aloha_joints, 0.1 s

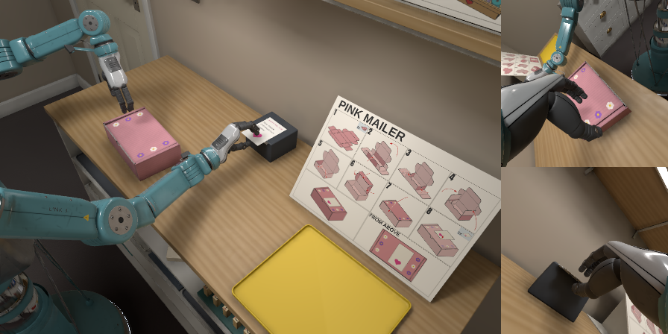R joints 45 8 -40 44 -100 -34 132, 734 -186 902, 86 -7 -50, 50 -4 87, 26, tips 15 26 125, 21 67 126, 4 68 125. L joints 64 26 -44 77 78 -94 -58, 521 155 958, 2 16 -99, 10 98 16, 66, tips 15 -6 124, 21 -87 126, 4 -87 126. Torso joints 330. Base. Camera 157 -797 1630, 48 51 -71, 73 -69 0
[1.109, 0.451, -0.776, 1.350, 1.357, -1.649, -1.008, 0.69, 0.015, -0.006, 0.124, 0.021, -0.087, 0.126, 0.004, -0.087, 0.126, 0.782, 0.138, -0.698, 0.773, -1.743, -0.593, 2.300, 0.28, 0.015, 0.026, 0.125, 0.021, 0.067, 0.126, 0.004, 0.068, 0.125, 0.330, 0.000, 0.000, 0.000]

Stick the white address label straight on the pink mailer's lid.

[1.108, 0.452, -0.776, 1.352, 1.357, -1.649, -1.007, 0.69, 0.015, -0.006, 0.124, 0.021, -0.087, 0.126, 0.004, -0.087, 0.126, 0.808, 0.129, -0.712, 0.727, -1.754, -0.596, 2.334, 0.27, 0.015, 0.026, 0.125, 0.021, 0.067, 0.126, 0.004, 0.067, 0.125, 0.330, 0.000, 0.000, 0.000]
